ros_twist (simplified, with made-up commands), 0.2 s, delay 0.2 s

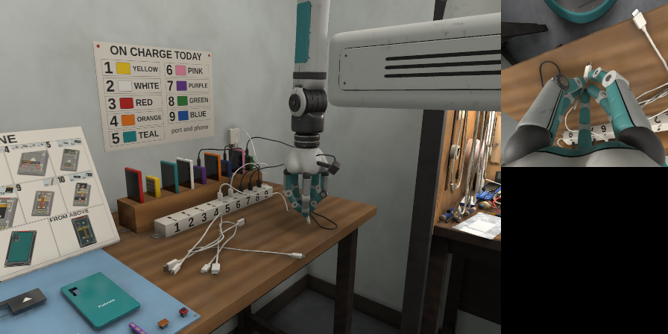R 391 -107 70, 0 0 -100, 96 29 0, 8, tips 0 -12 146, 23 -8 151, 8 9 146, -6 11 148, -12 -4 148. Base. Camera -31 560 354, 65 -72 -23, -74 -67 -1

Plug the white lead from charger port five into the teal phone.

twist: {linear: {x: 0.000, y: 0.000, z: 0.000}, angular: {x: 0.00, y: 0.00, z: 0.00}}
gripper: {position: 0.007}
thumb: {thumb_x: 0.000, thumb_y: 0.000, thumb_z: 0.000}
index: {index_x: -0.016, index_y: 0.008, index_z: -0.005}
middle: {middle_x: 0.000, middle_y: 0.000, middle_z: 0.000}
ring: {ring_x: 0.000, ring_y: 0.000, ring_z: 0.000}
little: {little_x: 0.000, little_y: 0.000, little_z: 0.000}
cmd_vel: {linear: {x: 0.000, y: 0.000}, angular: {z: 0.00}}
